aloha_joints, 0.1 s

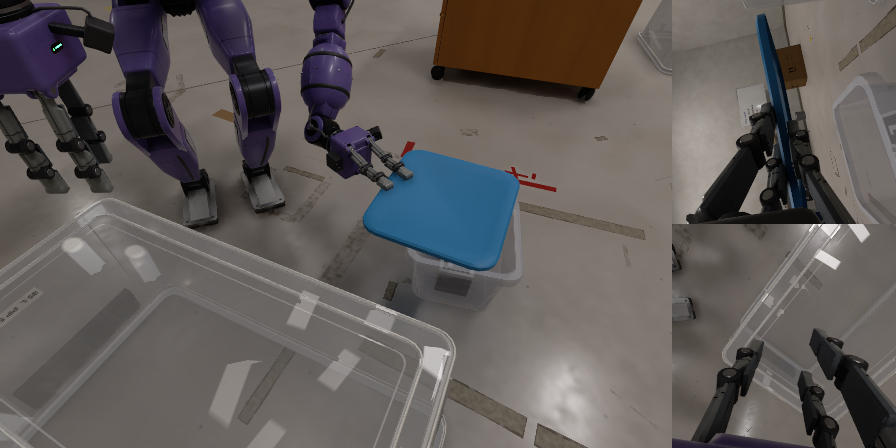R joints 82 69 -41 133 -108 100 6, 506 -140 516, 0 0 -100, 95 -32 0, 49. L joints 12 27 -19 89 -115 -58 53, 438 328 300, 95 31 1, 1 -1 -100, 9. Torso joints 71. Camera 965 32 782, -67 22 -71, 33 94 -2
[0.202, 0.465, -0.323, 1.551, -1.999, -1.018, 0.920, 0.07, 1.439, 1.207, -0.708, 2.326, -1.880, 1.748, 0.102, 0.39, 0.071]

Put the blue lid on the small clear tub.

[0.250, 0.418, -0.317, 1.381, -1.996, -1.107, 0.996, 0.00, 1.439, 1.207, -0.708, 2.326, -1.880, 1.748, 0.101, 0.39, 0.071]
